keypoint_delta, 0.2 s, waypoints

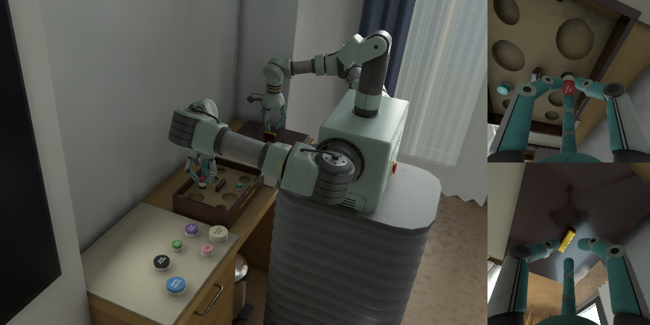R 156 914 1778, 0 100 0, 42 0 91, 32, tips 0 -24 147, 21 12 146, -20 12 147. L -91 903 1357, 0 100 1, -92 1 -39, 20, tips 0 19 146, 16 -9 146, -15 -9 146. Base. Camera 985, 3 52 85, 100 -5 0

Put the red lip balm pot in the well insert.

R500500500498500496502500504t500500501i501501500m500500499 L499502497517501510489500498t500494497i493505497m508505496 B500500500
